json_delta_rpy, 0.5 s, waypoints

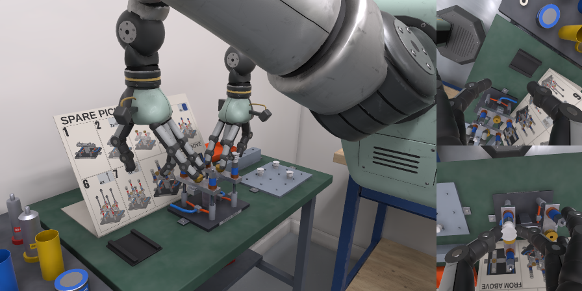R 444 -18 164, 1 2 -100, -2 100 2, 14, tips 0 -18 144, 23 77 145, 0 14 145, -23 78 145. L 422 272 223, 1 0 -100, 90 44 1, 50, tips 0 35 145, 23 -99 133, 0 -33 147, -23 -96 135. Base. Camera -47 613 463, 62 -71 -33, -75 -66 2

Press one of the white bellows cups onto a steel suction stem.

{"right": {"position": {"x": -0.3, "y": -0.2, "z": -10.5}, "rotation": {"roll": -0.1, "pitch": 0.1, "yaw": 0.0}, "grip": 0.00, "thumb": {"thumb_x": 0.0, "thumb_y": 23.6, "thumb_z": -10.8}, "index": {"index_x": 0.0, "index_y": 0.1, "index_z": -0.1}, "middle": {"middle_x": 0.0, "middle_y": -34.9, "middle_z": -20.2}, "ring": {"ring_x": 0.0, "ring_y": -0.2, "ring_z": 0.1}}, "left": {"position": {"x": 0.4, "y": 0.1, "z": -0.3}, "grip": 0.40, "thumb": {"thumb_x": 0.0, "thumb_y": 0.4, "thumb_z": 0.0}, "index": {"index_x": 0.0, "index_y": -4.9, "index_z": -4.7}, "middle": {"middle_x": 0.0, "middle_y": -0.5, "middle_z": 0.1}, "ring": {"ring_x": 0.0, "ring_y": -4.0, "ring_z": -3.6}}, "base": {"forward": 0.0, "left": -0.1, "turn_left": 0.0}}
